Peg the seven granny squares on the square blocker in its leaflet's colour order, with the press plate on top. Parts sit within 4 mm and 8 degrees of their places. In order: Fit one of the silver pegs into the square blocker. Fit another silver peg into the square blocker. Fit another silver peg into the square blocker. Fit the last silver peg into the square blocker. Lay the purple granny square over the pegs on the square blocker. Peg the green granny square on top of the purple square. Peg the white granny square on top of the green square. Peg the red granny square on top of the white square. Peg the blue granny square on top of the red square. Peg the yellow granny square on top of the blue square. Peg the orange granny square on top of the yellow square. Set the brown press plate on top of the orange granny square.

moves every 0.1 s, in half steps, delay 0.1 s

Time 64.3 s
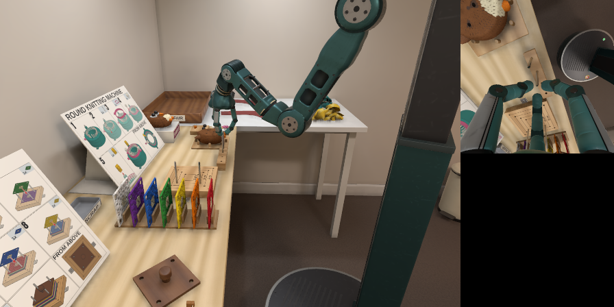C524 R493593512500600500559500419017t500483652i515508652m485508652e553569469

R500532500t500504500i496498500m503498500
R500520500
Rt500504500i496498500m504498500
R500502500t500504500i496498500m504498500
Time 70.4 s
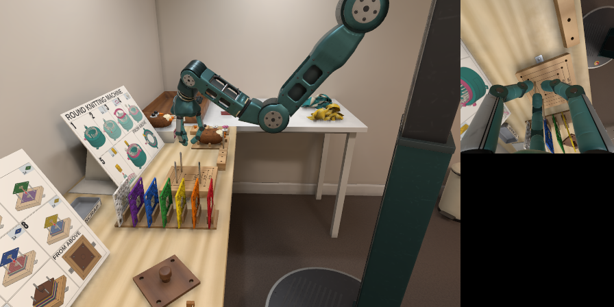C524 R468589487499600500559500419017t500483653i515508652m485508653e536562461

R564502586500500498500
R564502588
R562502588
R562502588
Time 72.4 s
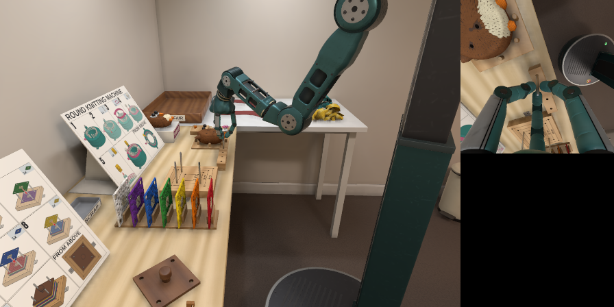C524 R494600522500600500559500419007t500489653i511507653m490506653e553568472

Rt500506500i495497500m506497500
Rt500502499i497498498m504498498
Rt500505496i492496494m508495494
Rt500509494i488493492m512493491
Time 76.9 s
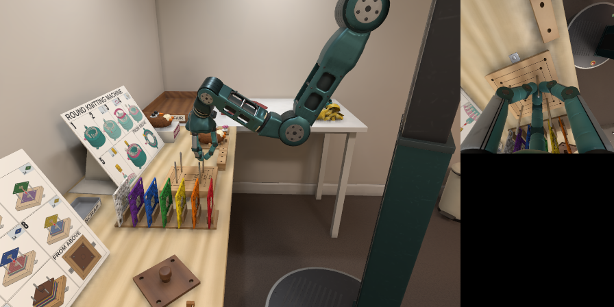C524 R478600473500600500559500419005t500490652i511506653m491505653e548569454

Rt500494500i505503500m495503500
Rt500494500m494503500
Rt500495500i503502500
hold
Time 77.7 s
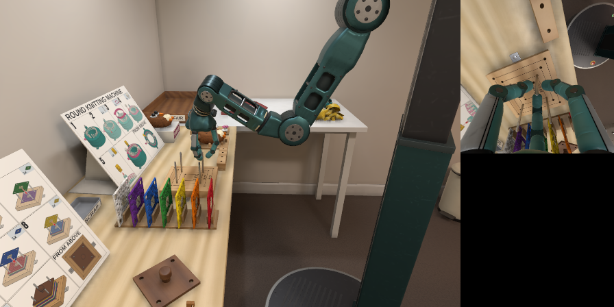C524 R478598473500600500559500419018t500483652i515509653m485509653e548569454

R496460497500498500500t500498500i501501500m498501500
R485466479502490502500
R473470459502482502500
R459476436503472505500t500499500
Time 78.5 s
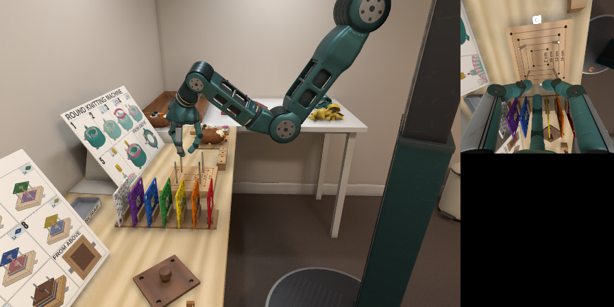C524 R464586453495600503580506440022t500481652i516509653m483510653e538564447

R443498411501466508500
R443498411501466508500
R442496413503464507500
R442496413503464509500
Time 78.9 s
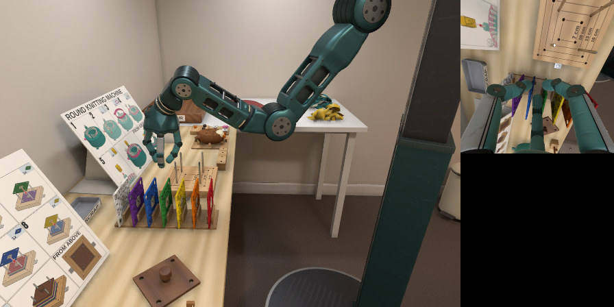C524 R450586431489599503594511467022t500481652i516510653m483510653e531558438

R444500415503464509500
R457510435503464509500
R473520459501466508500
R487516481499478506500
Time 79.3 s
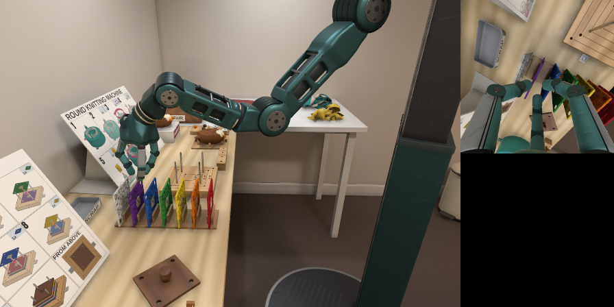C524 R441587417484599502598516490022t500481652i516510653m483510653e527554433

R496506497
hold
hold
R500512502
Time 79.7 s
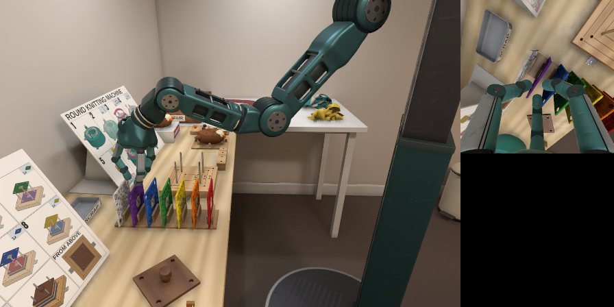C524 R440588416482598500598518496022t500481652i516510653m483510653e527554434

R500524502
R502532502
R502532502t500503500i497498500m503498500
R500526502t500505500i495497500m505497500
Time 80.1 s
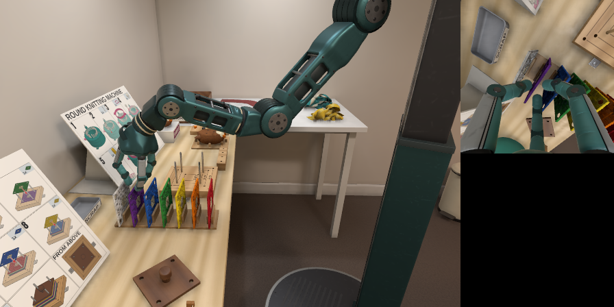C524 R440595416482598500598518496021t500481652i516509653m484509653e529555434

R500516500t500505500m505497500
R500508500t500505500i495497499m506497499
Rt500505500i495497499m506497499
R500500500t500500499i495497500m505497500
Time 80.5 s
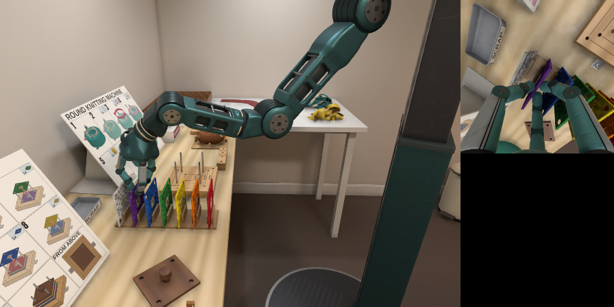C524 R440597416482598500598518496009t500487653i511506653m489506653e529556434

Rt500499500i495497500m505497500
Rt500500499i494497499m506496499
Rt500508497i491495495m509495495
Rt500521489i477487482m524486481
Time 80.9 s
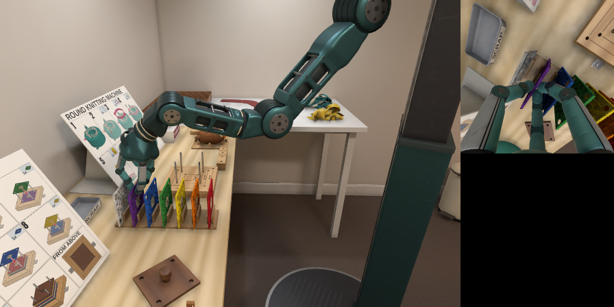C524 R440597416482598500598518496005t500485653i507504653m493504654e529556434

Rt500531479i466480466m535480465
R500496500t500533476i464479461m537479460
R498482500502502500500t500534476i464479462
R496462499
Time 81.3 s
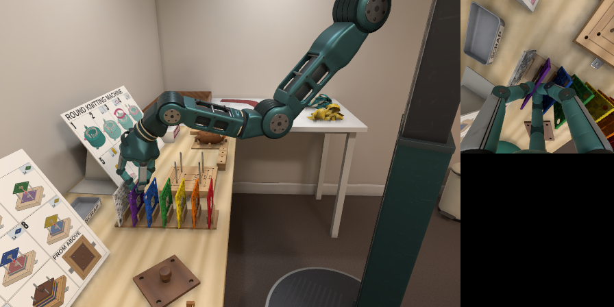C524 R440597416483599500598517496000t500487652i505503651m495503652e529556434

R496434499500500502500
R498410502
R498398502t500532477m536479462
R502400502498502500500
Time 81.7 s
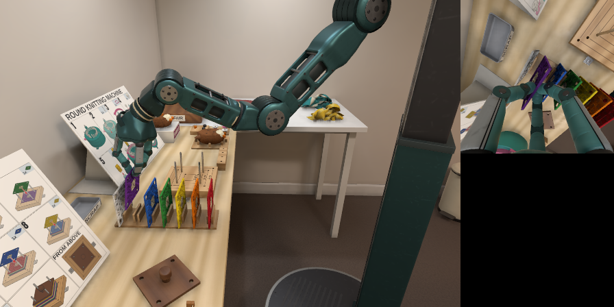C524 R439579416482598501598518495000t500488652i505503651m495503652e525551433

R512422514482518501500
R521452528465534502500
R530478538453544500500
R531490542449548501500
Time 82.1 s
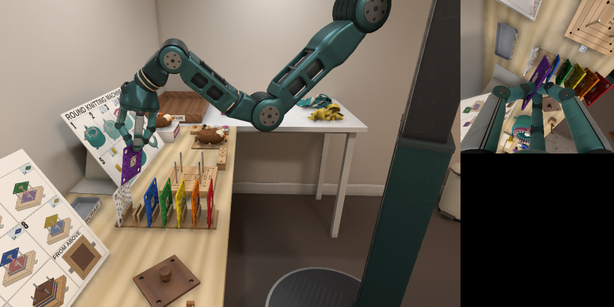C524 R443567421479596483594515471000t500488652i505503651m495503652e524552438

R533496542449550501500
R533498540449550501500
R534502538449550501500
R533508540449550501500
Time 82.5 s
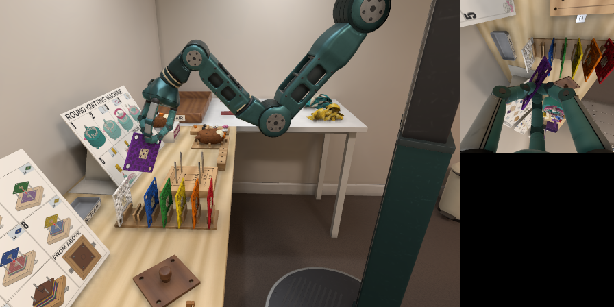C524 R449566428468586460579501439000t500488652i505503651m495503652e530558444

R534512538447550501500
R534516538447550501500
R534520538449550501500
R534524536449550501500
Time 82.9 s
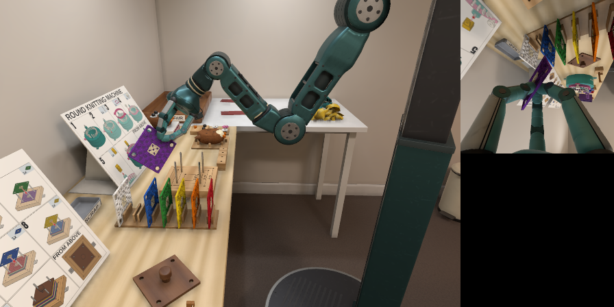C524 R457569437446564445548470418000t500488652i505503651m495503652e548569452

R534526536449550503500
R534528536447550503500
R532532536447550503500
R532534536449550501500
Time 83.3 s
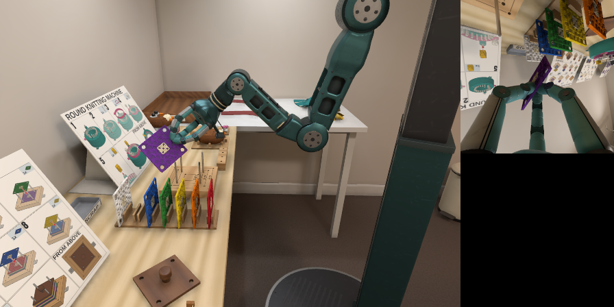C524 R463573444427543448522442422000t500488652i505503651m495503652e561574453

R533532534449548501500
R533532534449550503500
R535530535449550503500
R535528533449550503500
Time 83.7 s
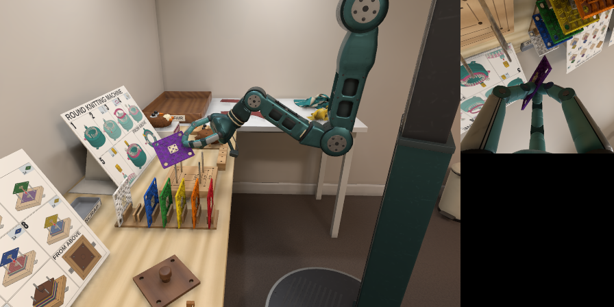C524 R470580452410525465498416446000t500488652i505503651m495503652e579576451

R533524534447550501500
R531522534449550501500
R527522529455546502500
R522526524461538501500
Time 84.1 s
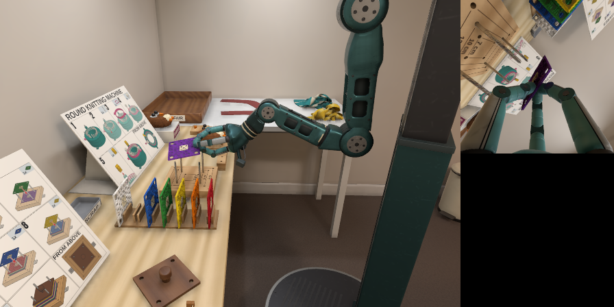C524 R477585461401514497486402488000t500488652i505503651m495503652e595575448

R514526515475522502500
R505522505
R500516502
R500510500
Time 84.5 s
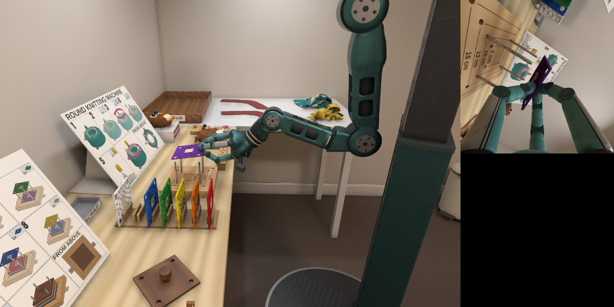C524 R479590463401514505486401500000t500488652i505503651m495503652e598575447

hold
R500500500
hold
hold
R498508500499500504500
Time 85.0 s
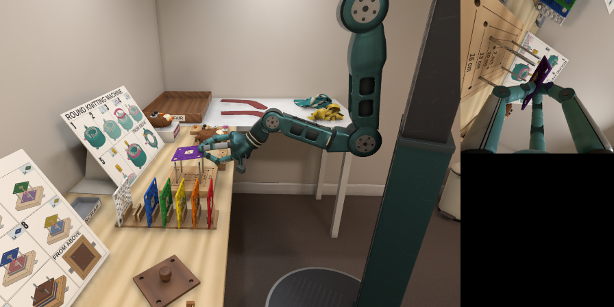C524 R479590463401514505486401500000t500488652i505503651m495503652e598575447

R498516502499500506500
R502518502499500504500
R502514500
R500510500
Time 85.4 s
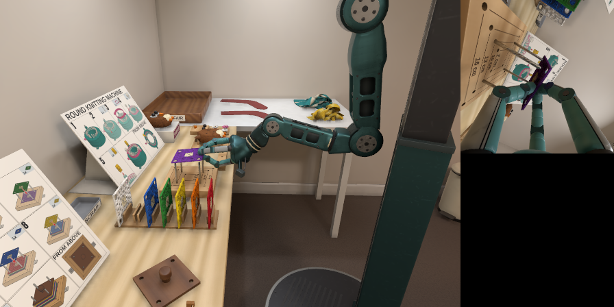C524 R479593463401511505489401501000t500488652i505503651m495503652e598575447

R500506500
R500508500
R500510500
R500508500
